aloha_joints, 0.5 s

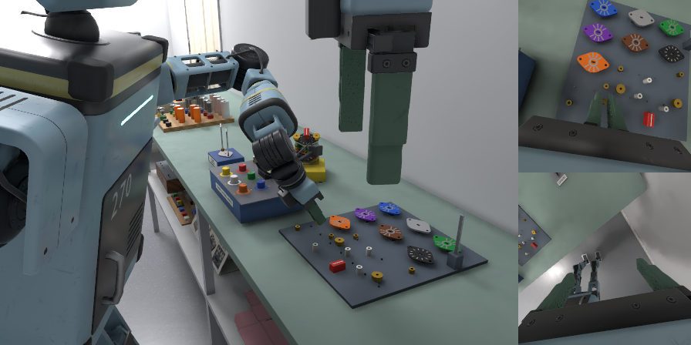R joints -2 139 35 99 137 -90 32, 398 -312 441, 0 0 -100, 0 -100 0, 110. L joints 107 49 -120 129 -136 78 116, 425 252 72, 46 20 -86, 40 -92 0, 11. Torso joints 489. Base. Camera 325 -639 547, -3 93 -37, 100 2 -4
[1.874, 0.850, -2.100, 2.252, -2.380, 1.367, 2.020, 0.10, -0.043, 2.423, 0.610, 1.732, 2.392, -1.579, 0.560, 1.00, 0.489, 0.000, 0.000, 0.000]

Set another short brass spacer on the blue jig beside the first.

[2.065, 1.073, -2.081, 2.321, -2.227, 1.353, 1.788, 0.07, -0.041, 2.424, 0.610, 1.732, 2.392, -1.580, 0.560, 1.00, 0.489, 0.000, 0.000, 0.000]
